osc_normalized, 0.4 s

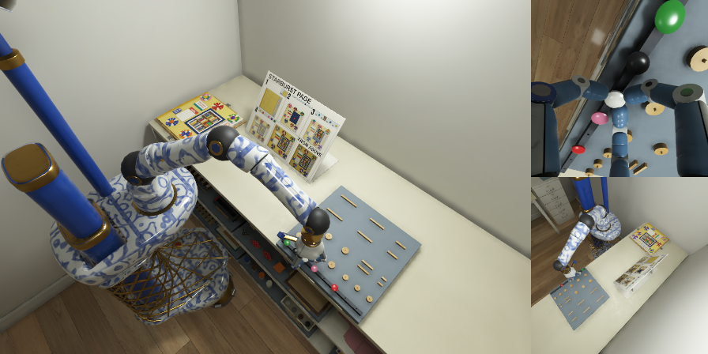R 301 -531 36, 0 0 -100, 100 -1 0, 17, tips 0 -22 132, 11 7 132, -12 8 133. Base. Camera -66 -723 983, 42 45 -79, 72 -69 0

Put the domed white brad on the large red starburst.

[0.071, 0.203, 0.137, -0.003, 0.000, 0.062, 0.97, 0.000, 0.000, 0.000, 0.000, 0.000, 0.000, 0.000, 0.000, 0.000, 0.000, 0.000, 0.000]
